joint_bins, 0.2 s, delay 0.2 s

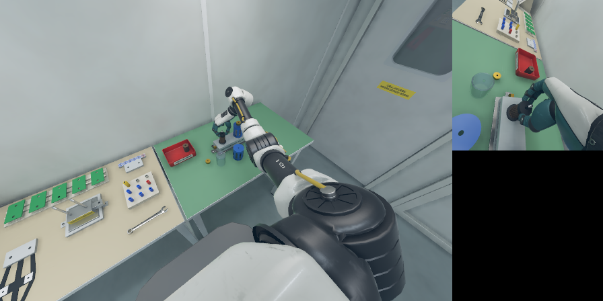R joints 48 26 51 53 -92 -74, 570 -373 118, 0 0 -100, 47 89 0, 26, tips 15 26 124, 24 67 125, 6 68 125, -10 43 56, -22 42 51. Torso joints 453. Base. Head -34 50. Camera 55 -49 701, 53 -36 -77, -56 -83 0

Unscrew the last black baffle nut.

102 132 171 128 145 182 94 128 124 128 128 132 128 128 132 128 128 127 129 128 128 128 128 128 128 128 128 128
